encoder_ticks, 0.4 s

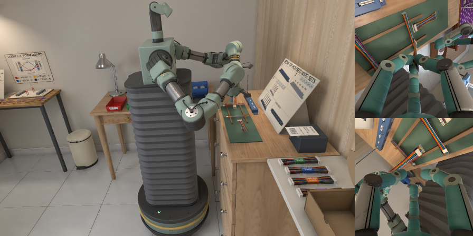R joints 40 54 -26 122 -113 101 4, 412 -186 1089, 7 67 -74, -95 -19 -26, 29, tips 0 -23 146, 19 11 146, -19 11 147. L joints 67 16 -58 105 -127 99 -27, 443 -92 1104, -6 -60 -80, 23 -78 58, 0, tips 0 9 146, 5 -3 147, -5 -3 146. Torso joints 467. Base. Camera 228 -1411 1588, -9 89 -45, 99 5 -9
2499,2665,1750,3433,765,3193,2098,29,0,-23,146,19,11,146,-19,11,147,2814,2226,1383,3244,599,3177,1737,0,0,9,146,5,-3,147,-5,-3,146,467,0,0,2048

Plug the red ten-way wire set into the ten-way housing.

2602,2626,1596,3439,709,3175,1674,29,0,-23,147,19,11,147,-20,11,147,2925,2210,1325,3155,544,3353,2010,9,0,-6,137,-15,9,132,13,7,133,467,0,0,2048
